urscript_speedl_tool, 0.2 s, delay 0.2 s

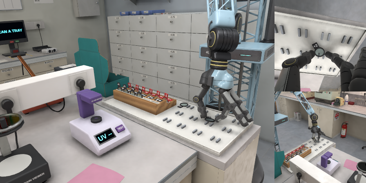R 260 388 746, -12 98 -12, 76 1 -65, 32, tips 0 -29 176, 30 125 157, 0 26 178, -30 125 157. Camera 430, -2 35 94, 100 5 0

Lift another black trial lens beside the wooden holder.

speedl(in_tool([0.001, 0.001, 0.000, 0.00, 0.00, 0.00]), a=5)
rq_move(218)
set_thumb([0.000, 0.008, 0.000])
set_index([0.000, 0.000, 0.000])
set_middle([0.000, -0.008, 0.000])
set_ring([0.000, 0.000, 0.000])
